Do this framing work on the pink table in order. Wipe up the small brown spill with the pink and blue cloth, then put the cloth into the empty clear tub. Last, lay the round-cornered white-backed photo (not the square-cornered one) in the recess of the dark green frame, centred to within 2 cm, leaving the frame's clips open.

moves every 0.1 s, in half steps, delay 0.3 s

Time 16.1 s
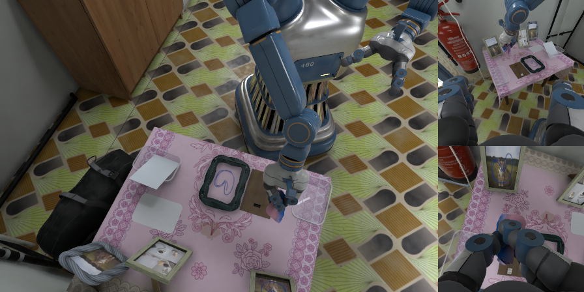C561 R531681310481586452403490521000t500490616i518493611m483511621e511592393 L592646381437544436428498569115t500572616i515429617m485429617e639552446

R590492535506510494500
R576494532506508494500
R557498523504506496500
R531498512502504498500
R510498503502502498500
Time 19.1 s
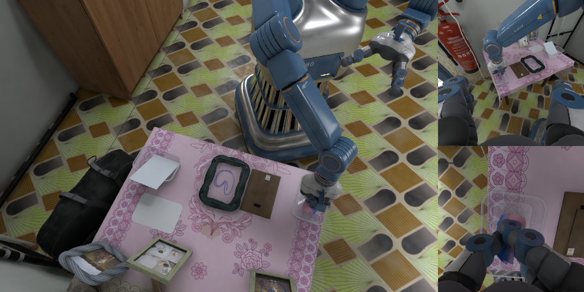C561 R559712318492598481405499532000t500491615i518493611m483511621e527619386 L592646381437544436428498569115t500572616i515429617m485429617e639552446

R500498500
hold
hold
hold
hold
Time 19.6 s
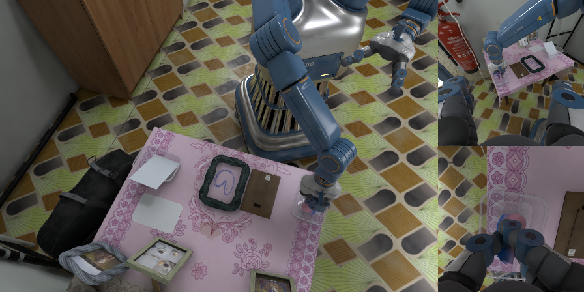C561 R559712318493598481405499532000t500491615i518493611m483511621e527620386 L592646381437544436428498569115t500572616i515429617m485429617e639552446

hold
hold
R500498500
R500496500500500500500t500511490i498507504m502485491
R500494500t500492499i498524509m502504498
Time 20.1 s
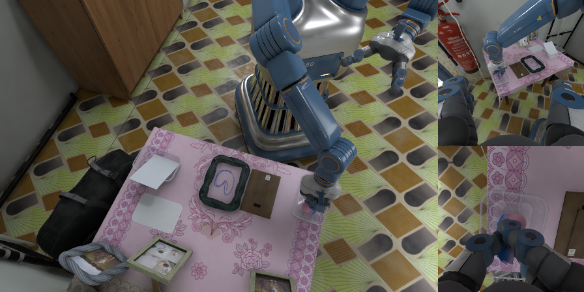C561 R559712318493598481405499532000t500491615i518493611m483511621e527620386 L592646381437544436428498569115t500572616i515429617m485429617e639552446

R500494500t500472501i498543507m502524498
R500492500t500469502i498544505m503530497
R500490502t500472500i498532501m503530496
R500490502i499519499m502524494
R500490500t500493499i499512498m501517494
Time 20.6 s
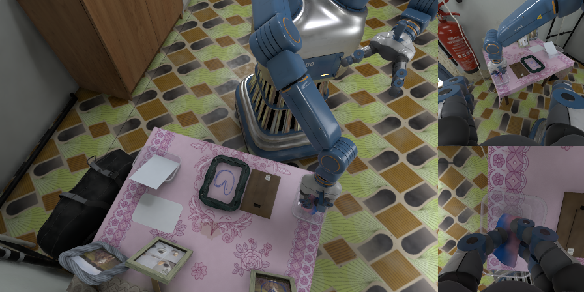C561 R559711318493598481405499532018t500477616i516515618m483520620e527620386 L592646381437544436428498569115t500572616i515429617m485429617e639552446

R500490500i499509498m501512495
R500492500i499505499
R500492500i500501500m500497502
R500492500m500493504
R500494500m500492504
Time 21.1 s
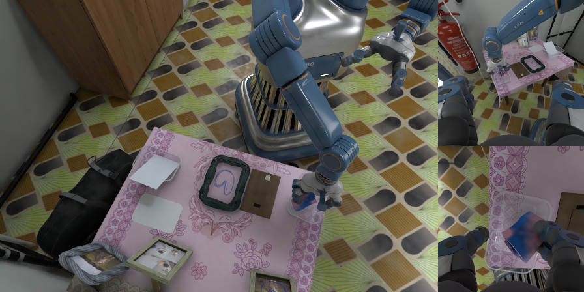C561 R559709318493598481405499532065t500457616i515541617m485548614e527618386 L592646381437544436428498569115t500572616i515429617m485429617e639552446

R500496502
hold
R500498500i500499500
hold
hold
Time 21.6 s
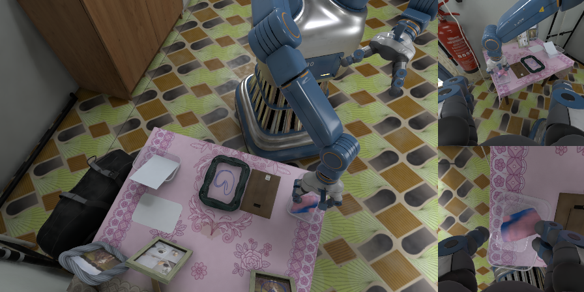C561 R559707318493598481405499532063t500457616i515542617m485543617e527617386 L592646381437544436428498569115t500572616i515429617m485429617e639552446

hold
hold
R500476502t500497500i500503500m500503500
R494454500t500491500i500509500m500508500
R466448498494496500500t500486500i500514500m500514500
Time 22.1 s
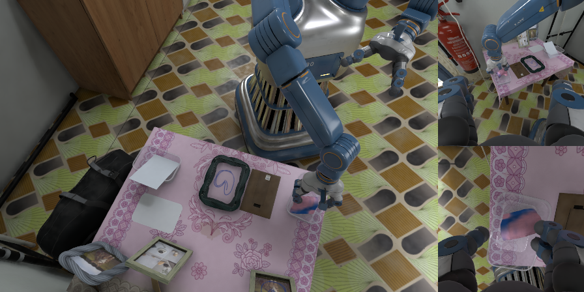C561 R559707318493598481405499532063t500457616i515542617m485542617e527617386 L592646381437544436428498569115t500572616i515429617m485429617e639552446

R434458498488492501500t500483500i500517500m500517500
R410478495482492499500t500482500i500517500m500517500
R398498496480490499500t500484500i500517500m500517500
R392508496480488499500
R392508496480488499500
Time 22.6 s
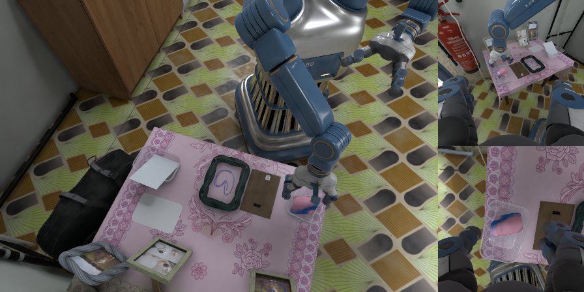C561 R550697318493596474404501528092t500442616i516556618m485556618e519607388 L592646381437544436428498569115t500572616i515429617m485429617e639552446

R392506496480490497500
R391506494480490499500t500499500
R391508494478488499500
R394508496478488499500
R392506496480488499500
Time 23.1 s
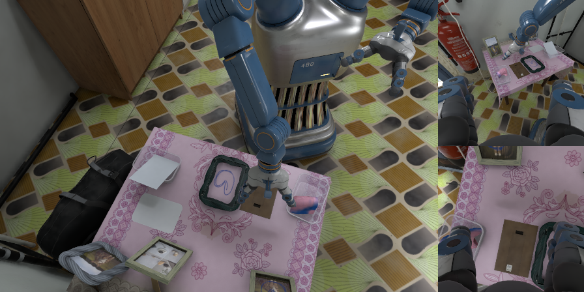C561 R520699317498590456402507518115t500429616i515571617m485571617e499601395 L592646381437544436428498569115t500572616i515429617m485429617e639552446

R391508494480488499500
R391512494480490499500
R395518494484492499500
R395526490488496499500
R403532487492498500500
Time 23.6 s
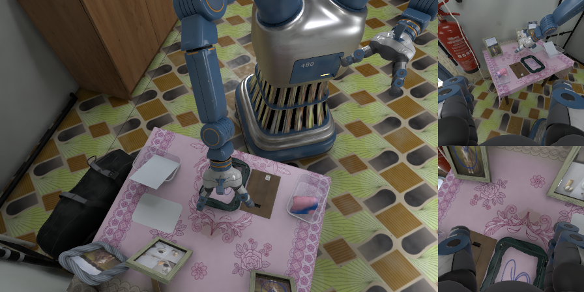C561 R490701315505579439401509504115t500428616i516571617m485571618e484603402 L592646381437544436428498569115t500572616i515429617m485429617e639552446

R419534490496498500500
R438530493
R466516496
hold
hold
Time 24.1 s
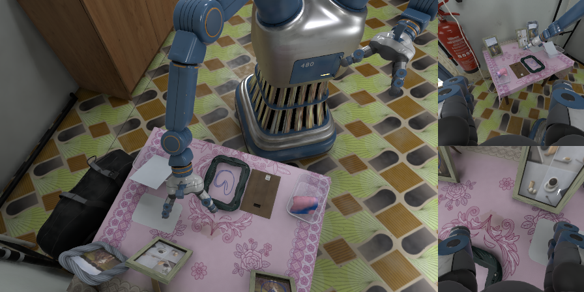C561 R465709313508574434401510500115t500428616i515571617m485571618e482614401 L592646381437544436428498569115t500572616i515429617m485429617e639552446

hold
hold
Rt500496498i500503498m500503498
Rt500490494i500510494m500510494
Rt500484488i500517488m500517488
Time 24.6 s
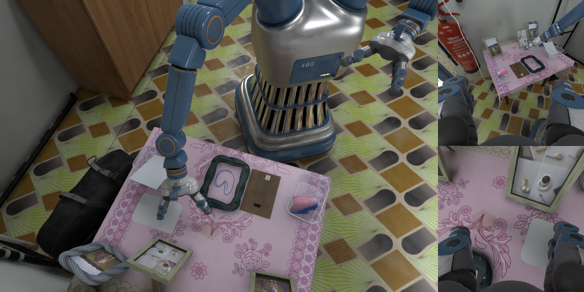C561 R462711313508574433401510500115t500428616i515571617m485571618e483618400 L592646381437544436428498569115t500572616i515429617m485429617e639552446

R500500500t500484487i500518487m500517487
Rt500488489m500513489
hold
hold
hold
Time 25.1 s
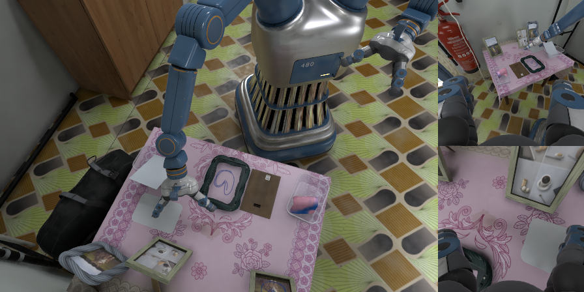C561 R462711313508574433401510500115t500413605i515587607m485586607e483618400 L592646381437544436428498569115t500572616i515429617m485429617e639552446

R500516500t500503503i500498502m500497503
R502532502500498500500t500504504i500496503m500495504
R502536504t500504504i500496503
R500530502500498500500t500504504m500496503
R500524502t500504504i500497503m500497503
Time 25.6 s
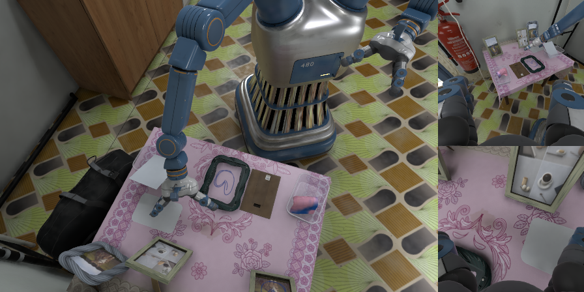C561 R462713313508574433401510500115t500410601i515590604m485589604e483620400 L592646381437544436428498569115t500572616i515429617m485429617e639552446

R500518502t500501501i500498501
R498512500t500505504i500495504m500494504
R500512500t500501501i500499501m500498501
Rt500503503i500498501m499497502
Rt500499500i500499500m498499501
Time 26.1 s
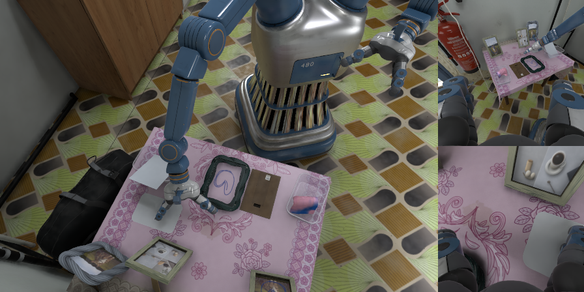C561 R462720313509574434401510498115t500414606i515585608m485585608e483627400 L592646381437544436428498569115t500572616i515429617m485429617e639552446

hold
Ri500501499m497498501
R502506500m496497502
R506504494500506498500i500501500
R513504485500512496500
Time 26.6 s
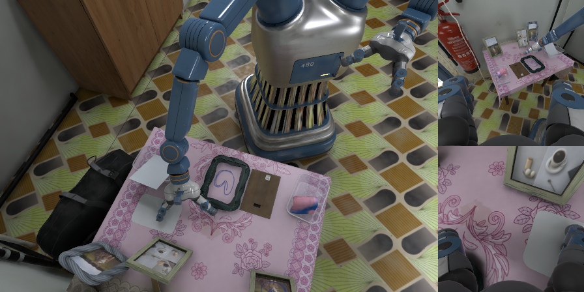C561 R462721313508574434400509499115t500416607i515582609m487585608e483628400 L592646381437544436428498569115t500572616i515429617m485429617e639552446

R519504481500516496500m496496503
R521504481500518496500
R521504481500520496500m496494505
R519504481500520496500
R521504481500518496500m497493505
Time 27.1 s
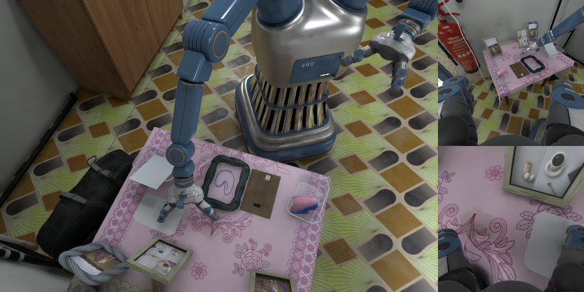C561 R465721310501574433401508508115t500416607i515584609m485586607e485628399 L592646381437544436428498569115t500572616i515429617m485429617e639552446

R519504481500518496500m497492506
R517504483500520496500m497492506
R517506485500520496500m497492506
R517508487500520496500m497492505
R517508487500520496500m497492505e561512477
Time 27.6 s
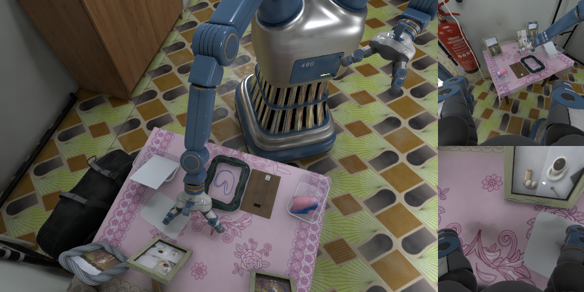C561 R469721304489574434404509526115t500416607i515584609m484585608e492629395 L592646381437544436428498569115t500572616i515429617m485429617e639552446

R515508487500520496500m497492505e577516478
R515506485500518496500e577526480
R513506487498520496500m495492504e571532486
R513506487498520496500e564538494
R513506489498520496500
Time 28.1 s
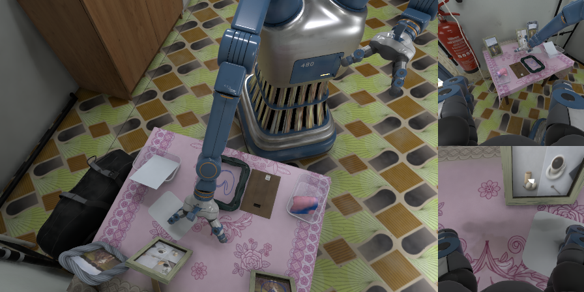C561 R472721301477575438410508543115t500416607i515584609m486583609e506630389 L592646381437544436428498569115t500572616i515429617m485429617e639552446

R514506491498520496500m495495503
R512506491500520496500m495496503
R510506493500520496500m494497502
R508506496498518496500
R508506498498516496500m494497502
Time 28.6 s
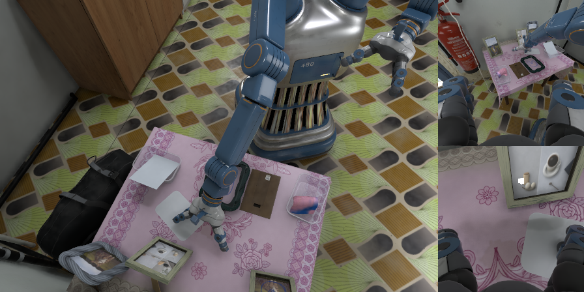C561 R474720298466574442419508558115t500416607i515584609m486581610e523638387 L592646381437544436428498569115t500572616i515429617m485429617e639552446

Rm495498502
R502504500498504498500
R496494504498504498500m495498502
R489484513500506500500m495498501
R472488530502510504500
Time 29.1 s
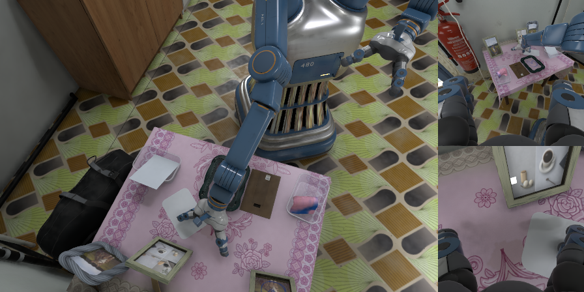C561 R476720297460575447426508567115t500416607i515584609m485582610e527646389 L592646381437544436428498569115t500572616i515429617m485429617e639552446

R459498546505516510500m502502499
R445506561509522512500m504503498
R443508563511522513500m504503498
R451506555509518512500
R468504536505512510500m501502498
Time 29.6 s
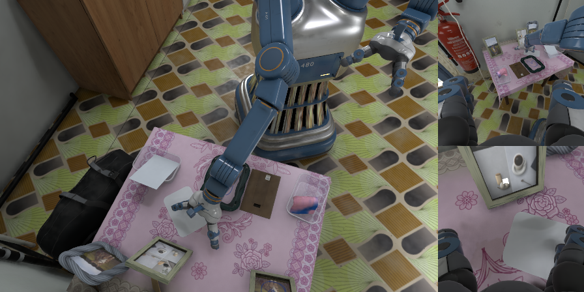C561 R469719305452574454433503574115t500416607i515584609m482582611e532643388 L592646381437544436428498569115t500572616i515429617m485429617e639552446

R485502519
R494500506502502502500
hold
hold
hold
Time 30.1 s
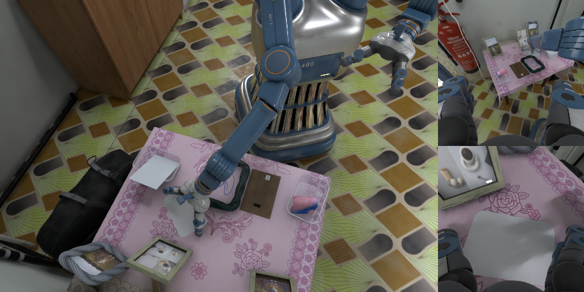C561 R460721316441572464442493581115t500416607i515584609m485581611e535646389 L592646381437544436428498569115t500572616i515429617m485429617e639552446

hold
hold
hold
hold
hold
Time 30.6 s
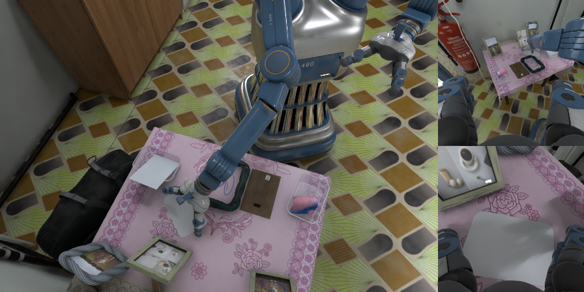C561 R460721315441572464442493581115t500416607i515584609m485581611e534646389 L592646381437544436428498569115t500572616i515429617m485429617e639552446

hold
hold
hold
hold
hold
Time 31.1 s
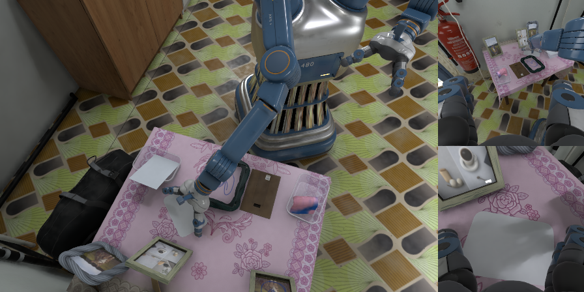C561 R460721315441572464442493581115t500416607i515584609m485581611e534646389 L592646381437544436428498569115t500572616i515429617m485429617e639552446

hold
hold
hold
hold
hold
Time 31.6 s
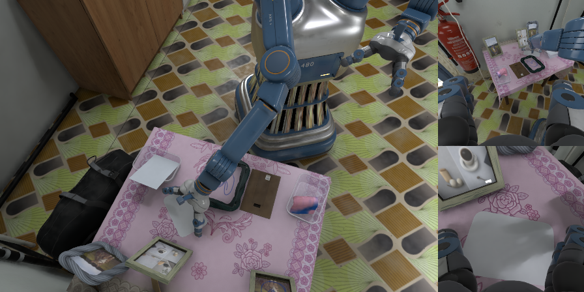C561 R460721315441572464442493581115t500416607i515584609m485581611e534646389 L592646381437544436428498569115t500572616i515429617m485429617e639552446

hold
hold
hold
hold
hold
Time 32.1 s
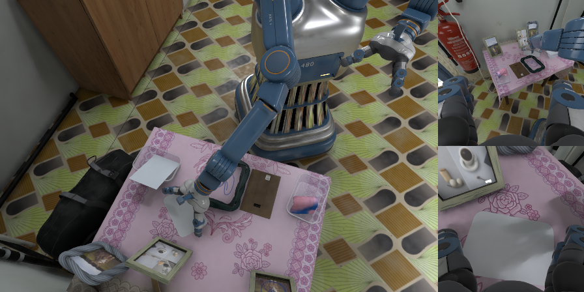C561 R460721315441572464442493581115t500416607i515584609m485581611e534646389 L592646381437544436428498569115t500572616i515429617m485429617e639552446

hold
hold
hold
hold
hold
